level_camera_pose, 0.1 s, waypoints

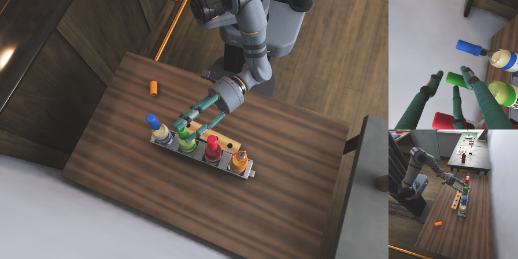R -95 722 227, -78 -2 -63, -55 49 67, 54. Camera 984, -8 95 30, 100 8 0
R476680307422498437445549567054

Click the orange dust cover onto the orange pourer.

R477681307422500437445549567054
